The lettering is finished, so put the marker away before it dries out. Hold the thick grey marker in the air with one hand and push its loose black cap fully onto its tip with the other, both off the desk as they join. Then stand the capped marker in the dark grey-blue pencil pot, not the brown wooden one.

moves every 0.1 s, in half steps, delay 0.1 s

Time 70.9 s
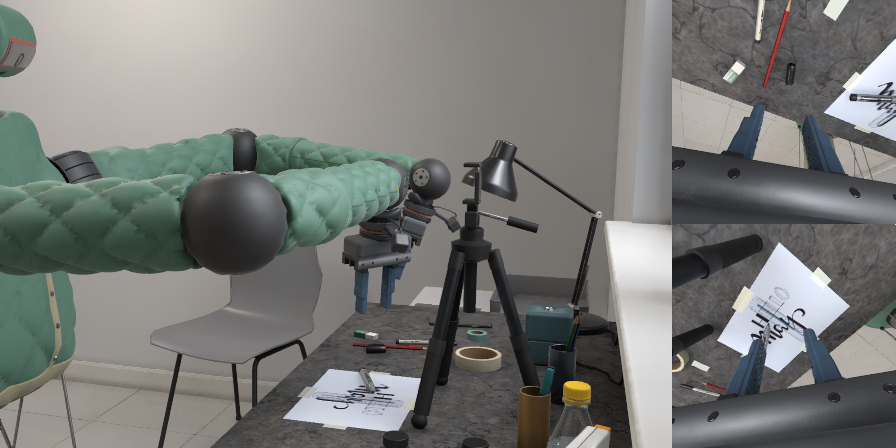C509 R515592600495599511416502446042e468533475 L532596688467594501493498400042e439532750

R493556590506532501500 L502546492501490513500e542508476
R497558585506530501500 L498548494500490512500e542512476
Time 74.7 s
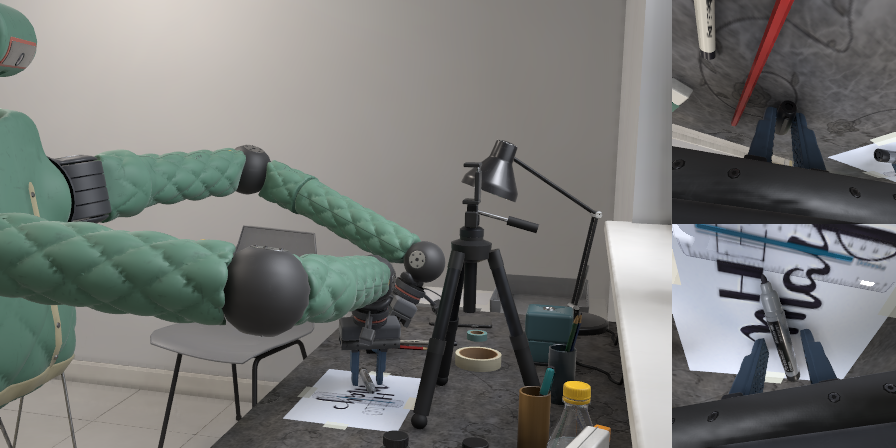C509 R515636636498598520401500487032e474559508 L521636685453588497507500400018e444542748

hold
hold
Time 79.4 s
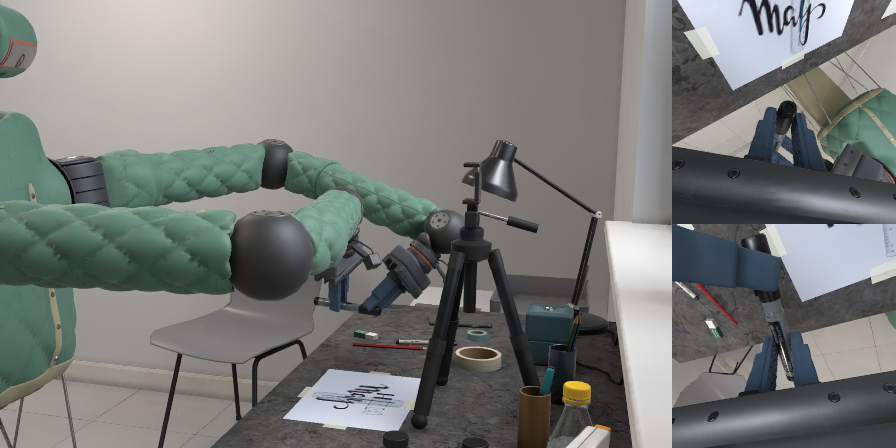C509 R501604655499594535449530419016e474549512 L516603645430568478459436435018e460538737

hold
L492496503
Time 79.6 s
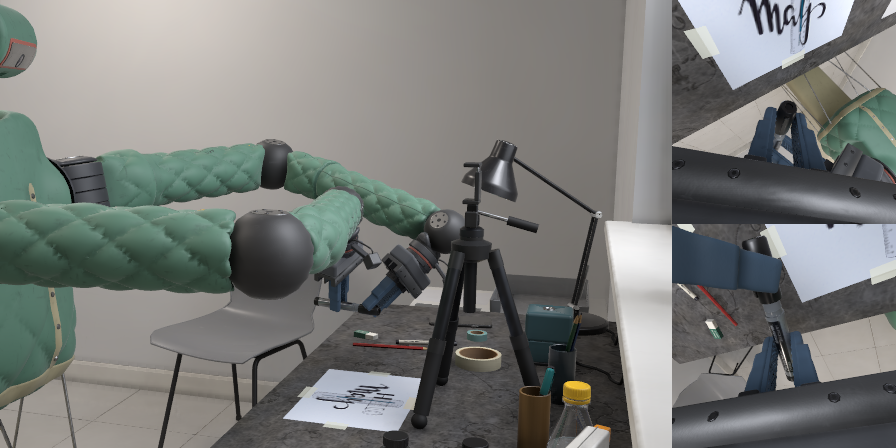C509 R501604655499594535449529419016e475548512 L516603645430568478459436435018e459538737

L487496506e500498500
L484496508e500498500
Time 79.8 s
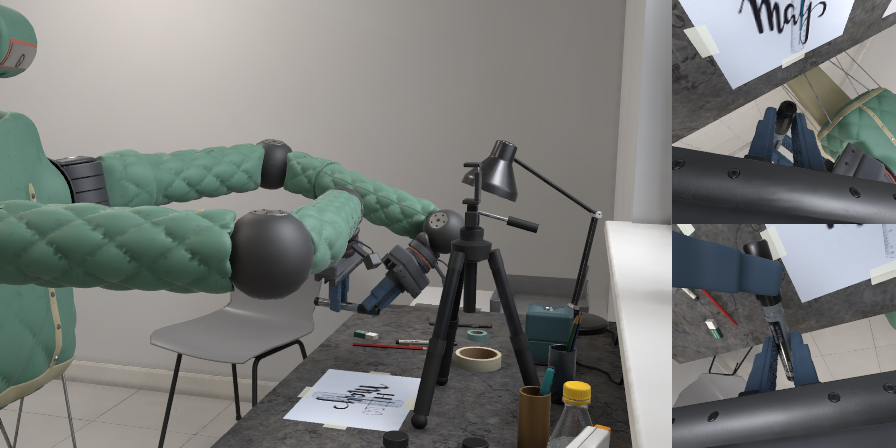C509 R501604655499594535449529419016e475548512 L515603645430568478459437435018e459538737

L484496508
L485496507
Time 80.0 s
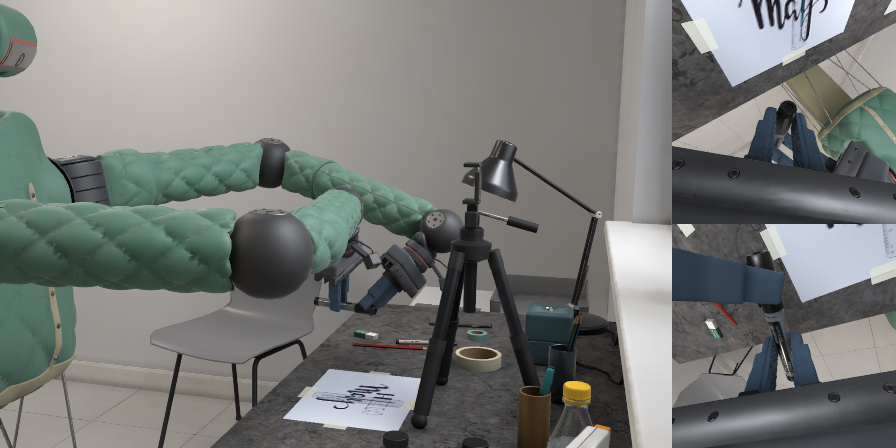C509 R501604655499594535449529419016e474548512 L513603646430568478459436435018e458537738

L487496506
L485496507
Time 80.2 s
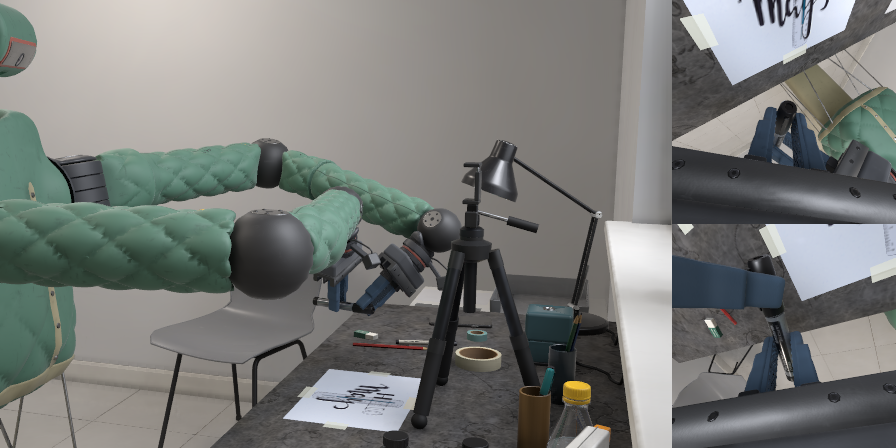C509 R500604655499594535449529419016e474548512 L513603647430568478458437435018e457537739

L484496505
L484496505
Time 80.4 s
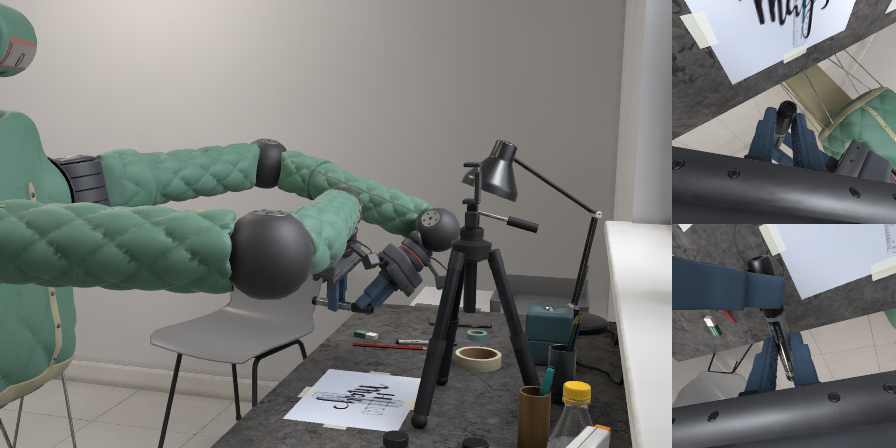C509 R500604656498594535449529419016e474549512 L512603647431569477458437435018e456538740

L484496505501502502500
hold
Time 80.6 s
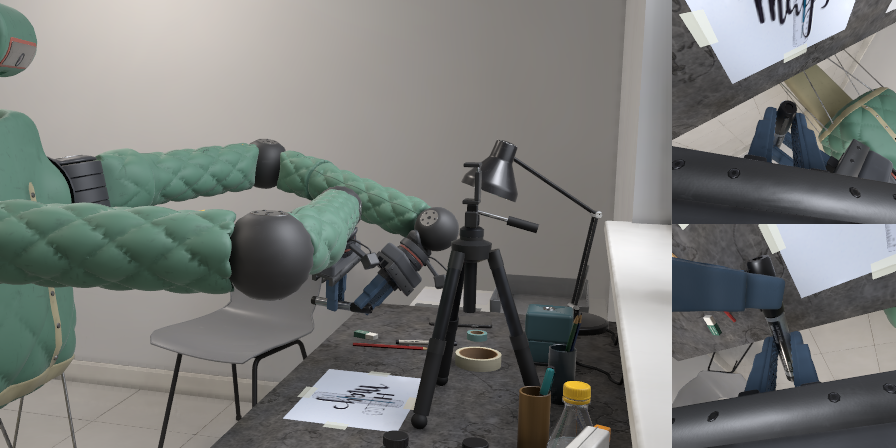C509 R500604656498594535449529419016e474549512 L512603647431569477458437435018e455538740

L488498503
L496498498
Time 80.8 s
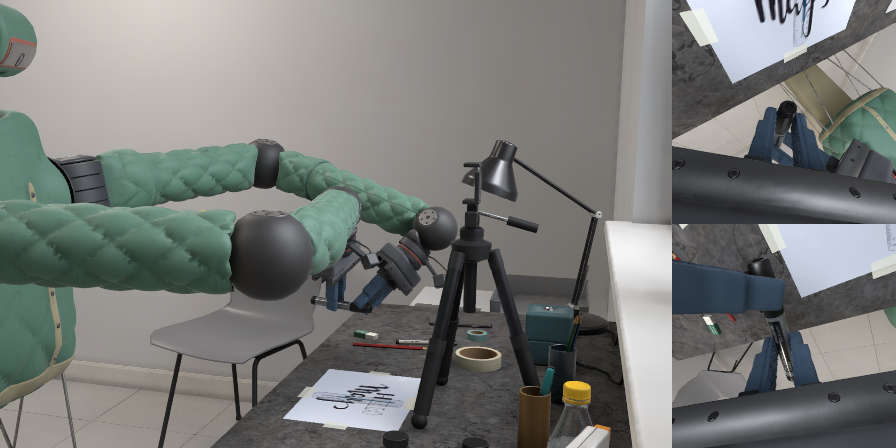C509 R500604656498594535450529419016e474549512 L512603648431569477458437435018e455538741

L503498493
L506498491
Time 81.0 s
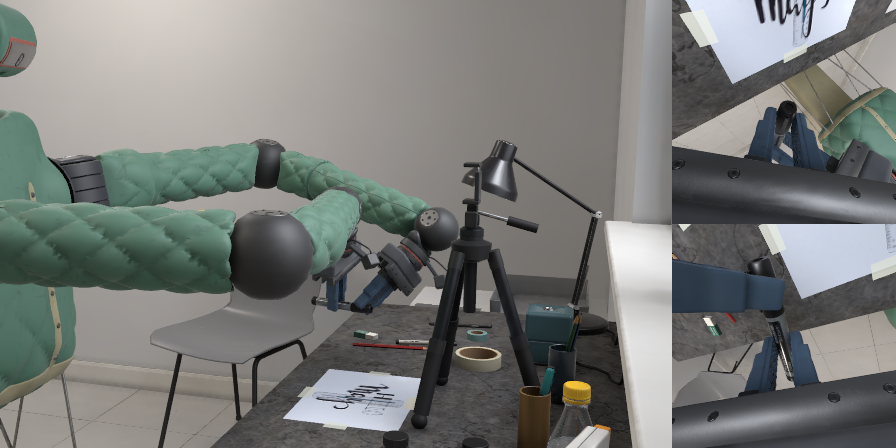C509 R500604655498594535449529419016e474549512 L512603647431569478458437435018e455538740

L506496491
L504496495
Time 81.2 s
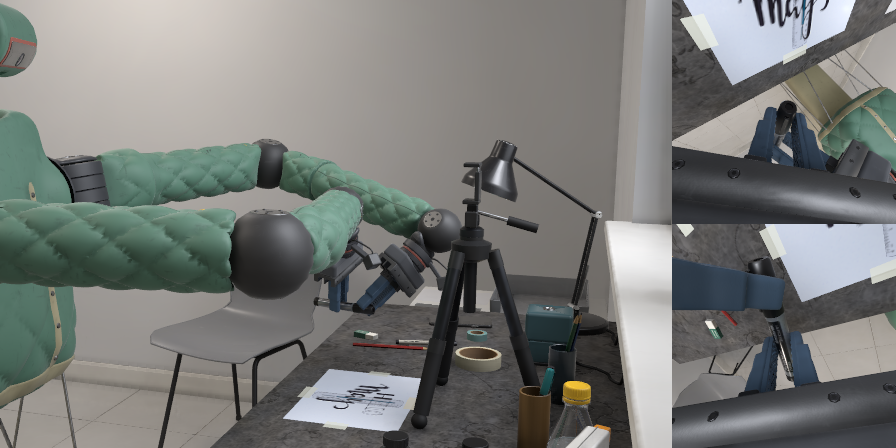C509 R501604655499594535449529419016e474548512 L513603646430568478459437435018e457538739

hold
hold
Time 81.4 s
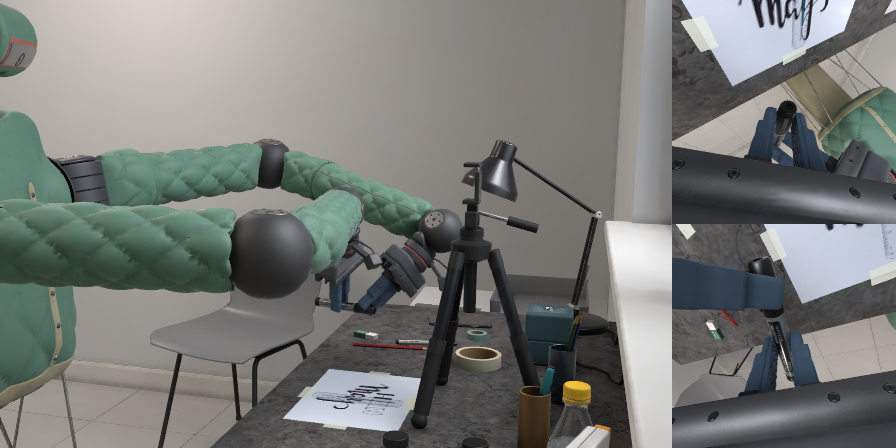C509 R502604655499594535449529419016e475548512 L513603646430568478459437435018e457538738

R497496499500500500500
hold
hold
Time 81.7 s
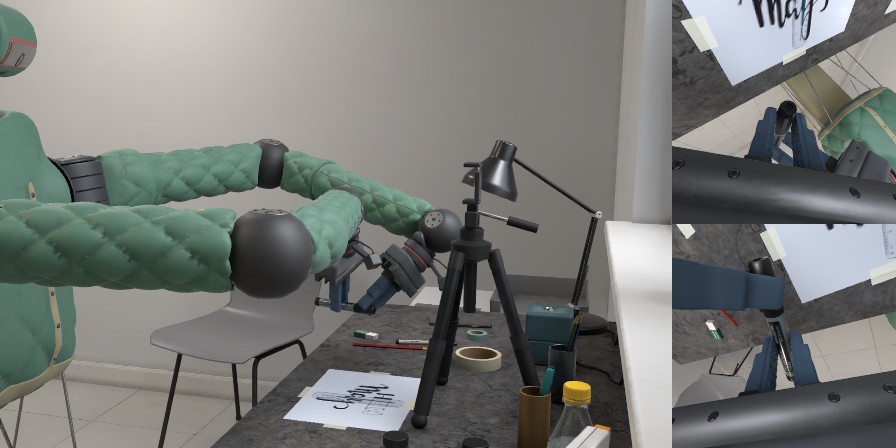C509 R502604655499594535449529419016e475548512 L513603646430568478459437435018e457538738

R496496498
hold
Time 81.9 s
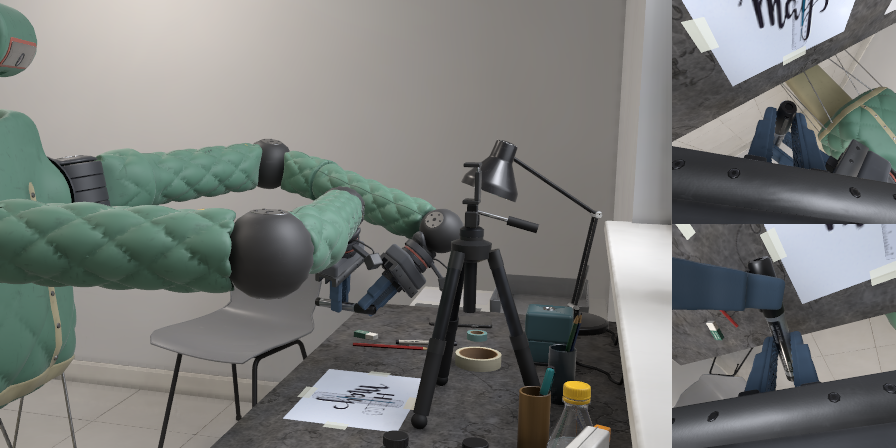C509 R502604654499594535449529419016e474548512 L514603646430568478459436435018e458538738

R497496499
L499496498
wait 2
R497496499500500500526
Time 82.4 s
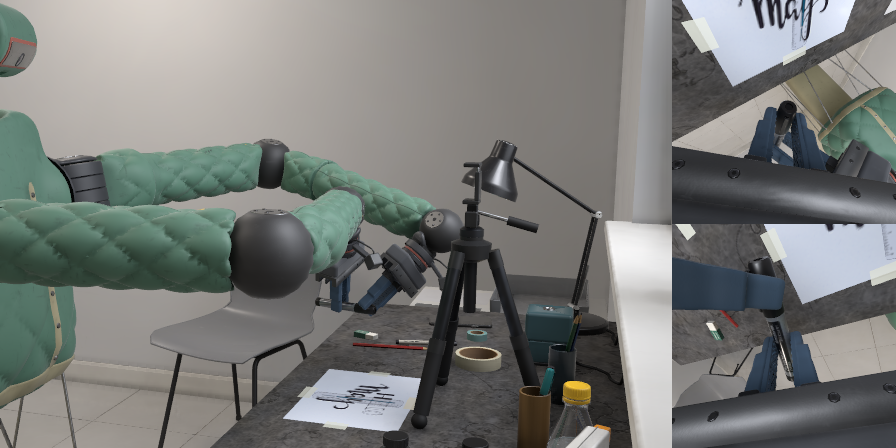C509 R502604654499594534449529419016e474548512 L514603646430568478458437435018e458538738

hold
hold
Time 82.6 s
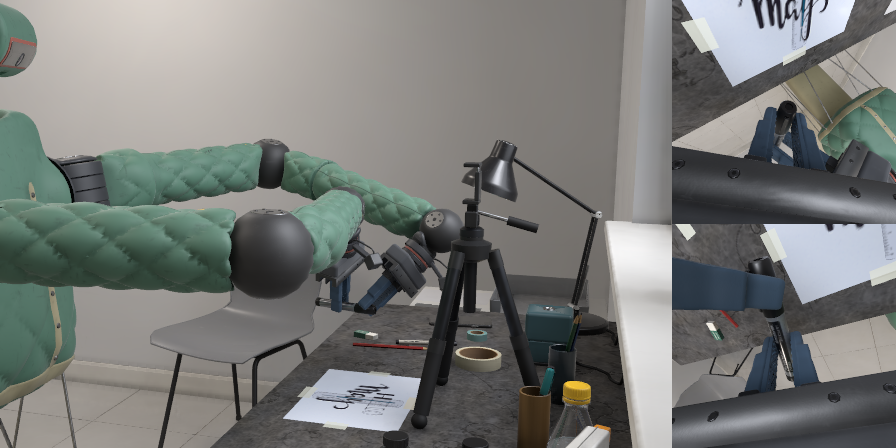C509 R502604654499594534448529419017e475548512 L514603646430568478458437435018e458538738

hold
R496486493 L502496496499500498500
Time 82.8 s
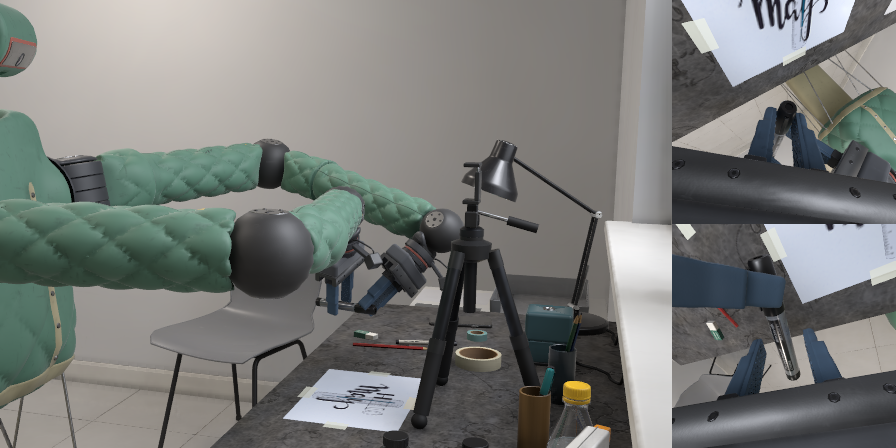C509 R502604655499594534449529419042e474548512 L514603646430568478458437435018e458538738

R494466487 L515496493497500495500
R494446480502498499500 L532496491492500488500
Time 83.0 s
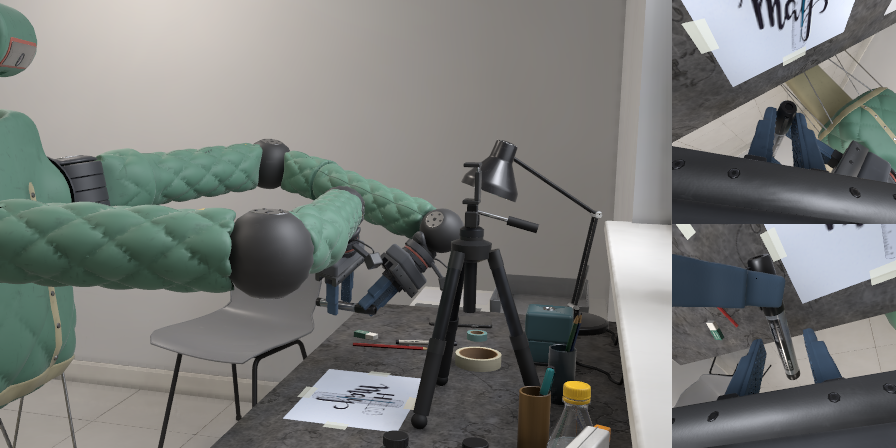C509 R502603654499594534449529419042e474548512 L514603646430568478458437435018e458538738

R494438475 L552496493488500477500
R496436474500500500500 L569492494483500470500
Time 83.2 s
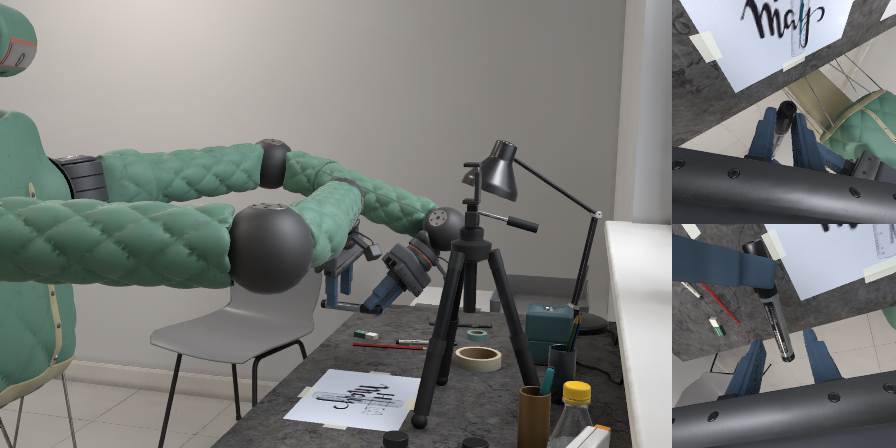C509 R501598652499594535449530419042e474546509 L518603645433570476456437437018e459538737

R495440477e501476490 L583488497481500467500e518494484
R493446478e499478491 L593484498480500465500
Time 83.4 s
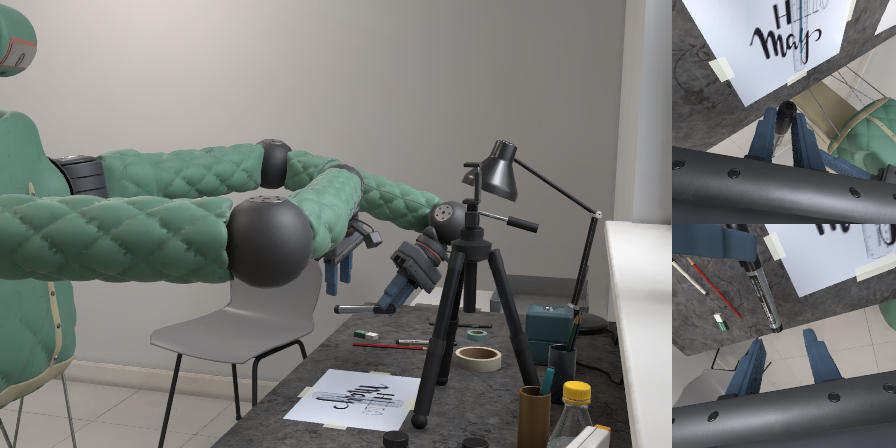C509 R501591650499594535449530419042e474543507 L525603645441576472449438441018e459538737

R493450478e498478489 L602476497482500464500
R494458480 L602472492483500466500
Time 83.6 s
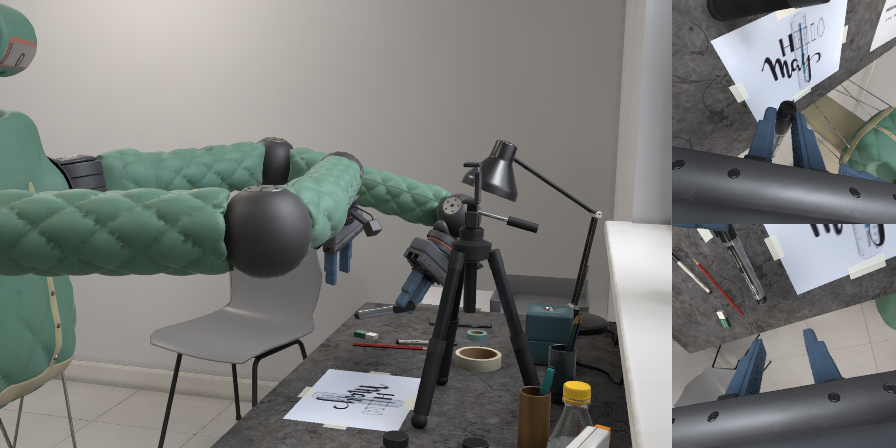C509 R501586648499594535449530419042e474539505 L535601645450580466441440445018e460536736

R495462482 L607468489481500467500e538498466
R495464484 L606464485481500467500
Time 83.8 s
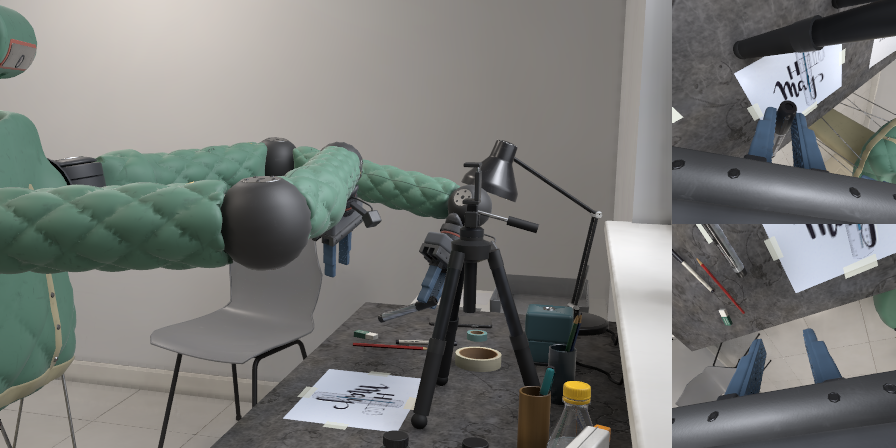C509 R500582645499594535449530419042e474536503 L546599644460583461434445449018e463537734

R493470485 L605462479481500467500
R491474486 L598460476484500467500
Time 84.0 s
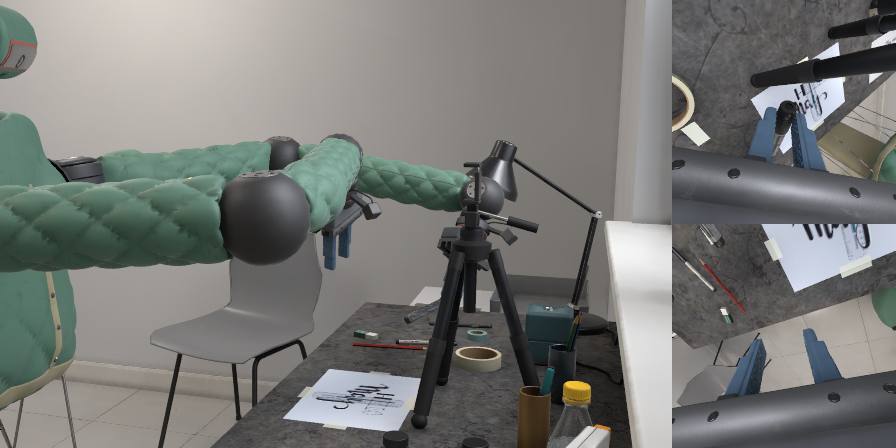C509 R500578644499594535449530419042e473535501 L558596643470584456428449453018e465535731

R492476488 L598456468481500467500e543502459
R495478489 L597454459481500467500e542496454
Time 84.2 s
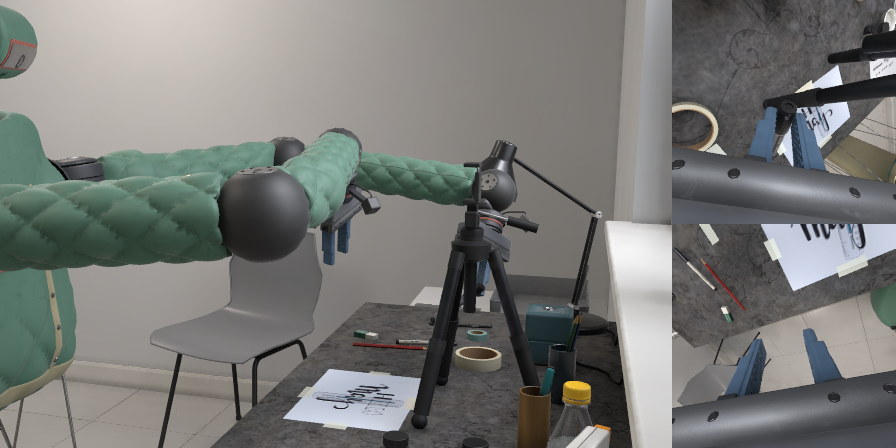C509 R500576643499594535449529419042e473534500 L569592640479584451422455456018e468536728

R494480490 L591456454481500467500e544504453
R493486493 L586458448481500467500e542516454
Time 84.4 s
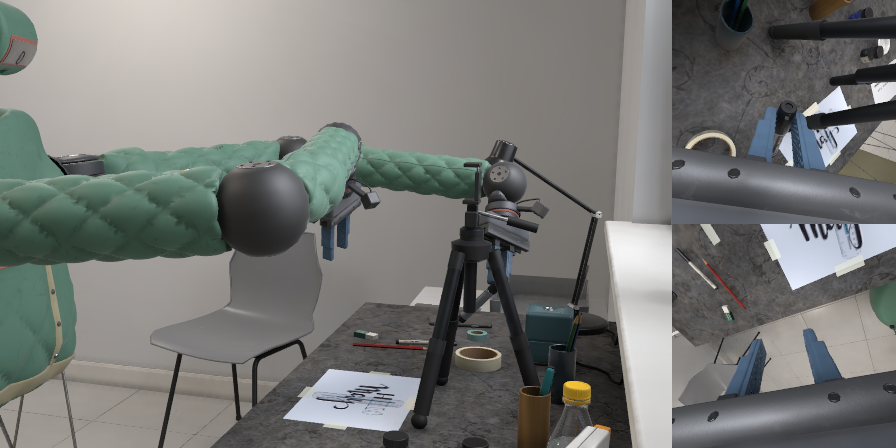C509 R499573642499594535449530419042e473532499 L579588637489583445417461459018e472534725

R497484495 L578458444480498465500e537512458
L568466440480498465500e535518461
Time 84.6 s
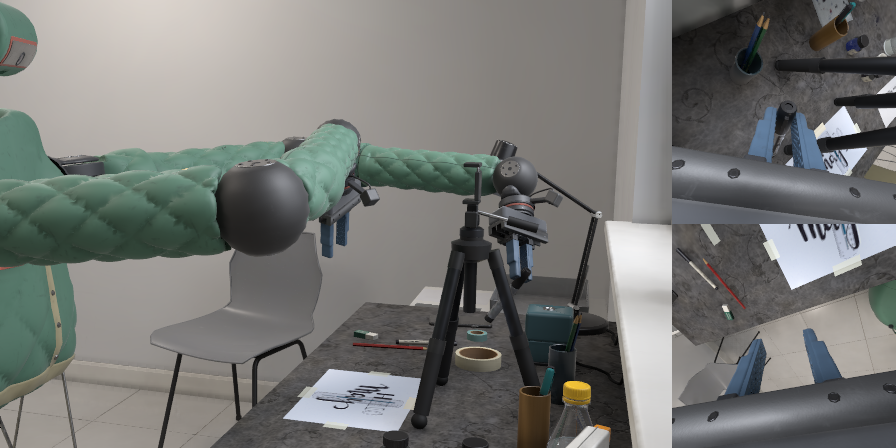C509 R499572641499594535449530419042e473531498 L589583632498580439413469462018e475535721

L559472436480500465500e531526464
L546480442482500469500e527526468
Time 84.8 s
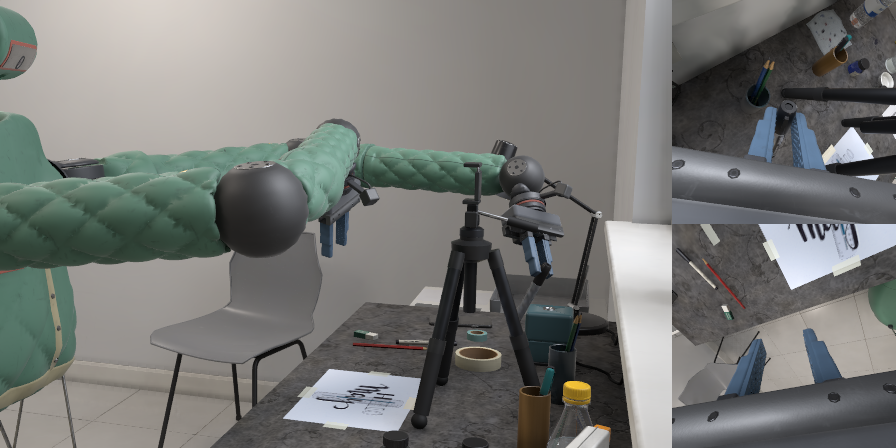C509 R499572640499594535449529419042e473532498 L597581625508575434410477463018e478536718

L534496450485500472500e523536473
Re502512511 L522498460487500480500e519526478
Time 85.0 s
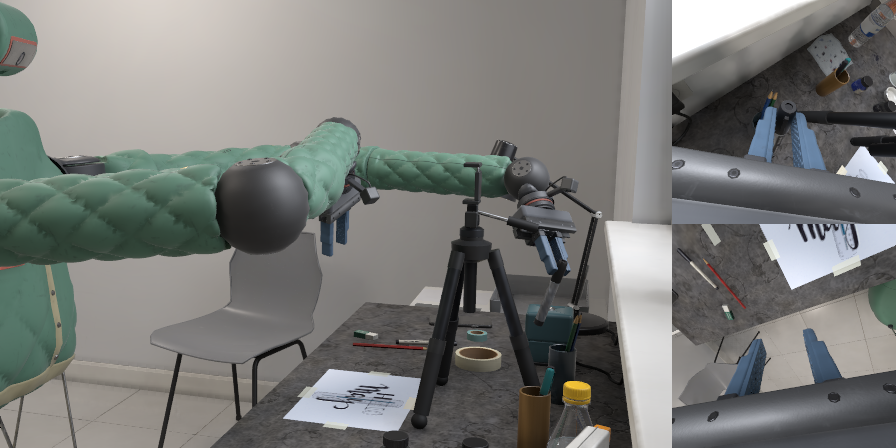C509 R499572640499594535449529419042e473531498 L602579619516569430407486465018e480538716

L511506469
L504506481497498495500
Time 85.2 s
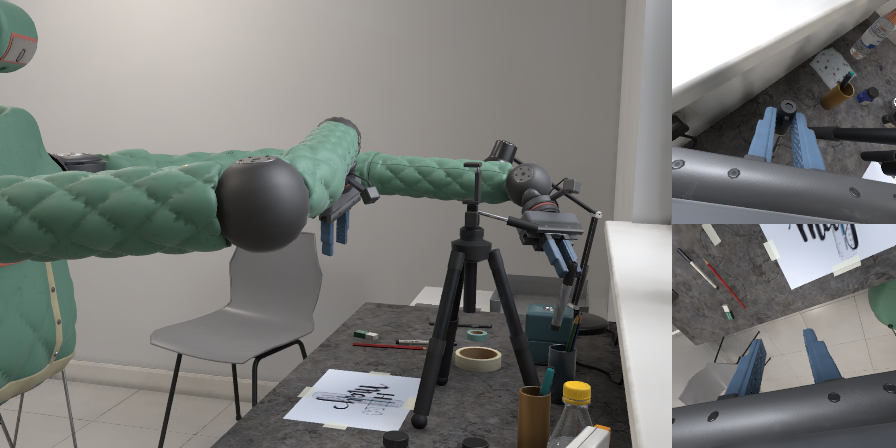C509 R499571641499594535449530419042e473530498 L605579615521564426406491466018e481539715

L501496490
hold
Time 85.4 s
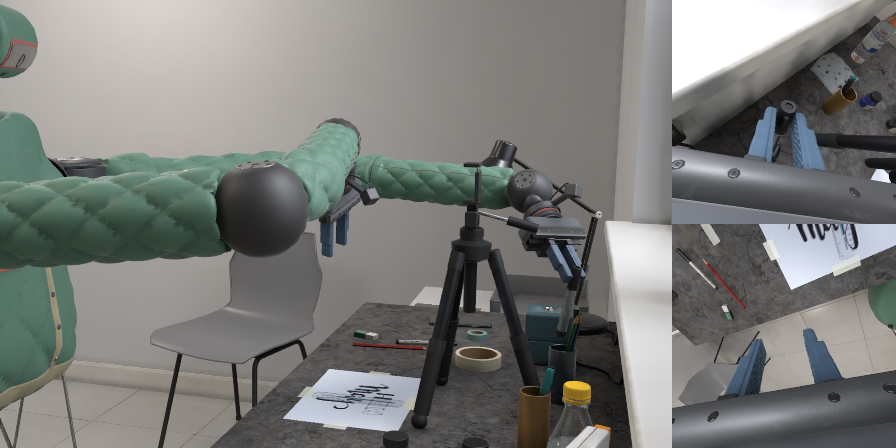C509 R499572640499594535449529419042e473531498 L606580613522563426406492465018e481541714

hold
hold
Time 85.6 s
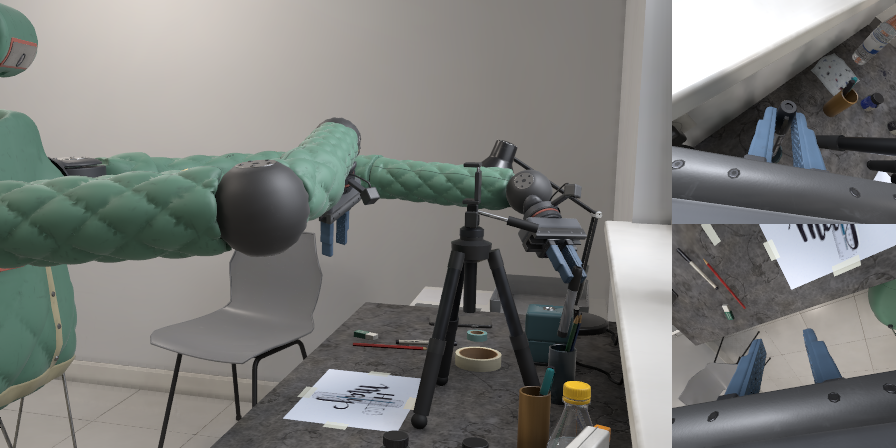C509 R499572640499594535449529419042e473531498 L606580613523563426407493465018e481541715

L497498499
L496508498501502502500
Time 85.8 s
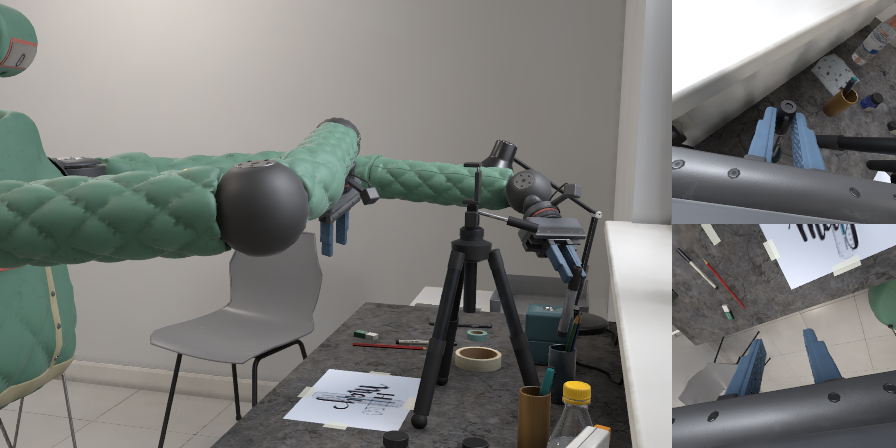C509 R499572641499594535449529419042e473531498 L606580613523563426407493465018e481541715

L496520498
L496536498
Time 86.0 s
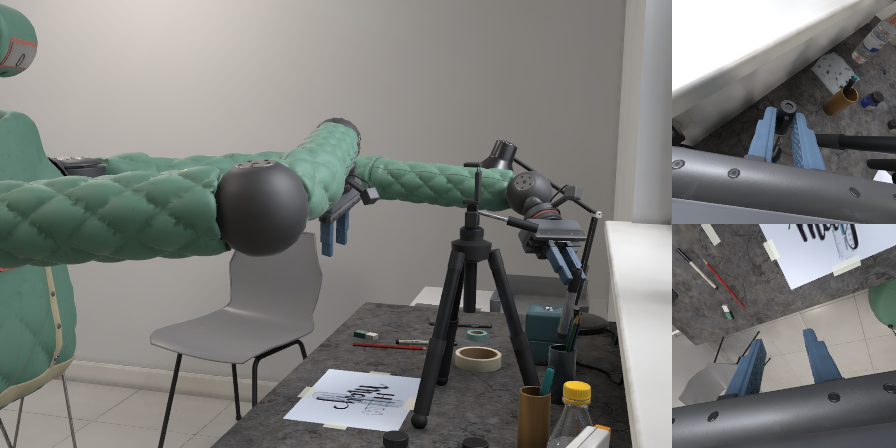C509 R499572640499594535449529419042e473531498 L606582613522563426406492466018e481541714

L496546500498500501500
L496550500497500499500
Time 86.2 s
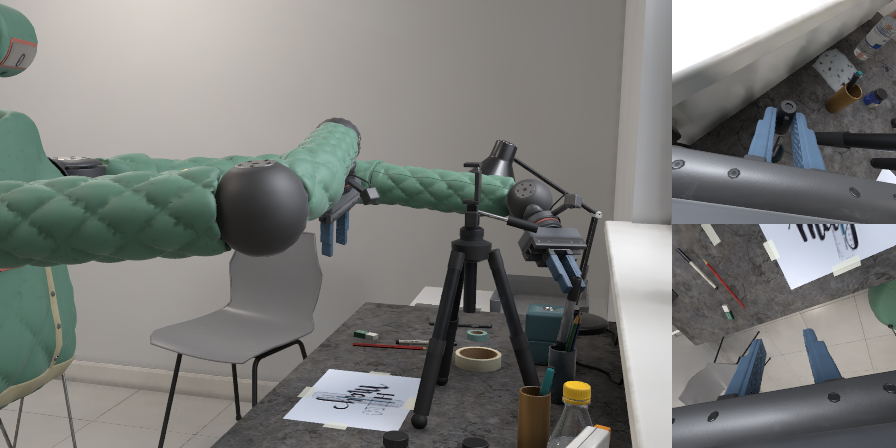C509 R499572640499594535449529419042e473531498 L606586613522563426406492466018e482543714

L496548500e510528486
L494548502498500497500
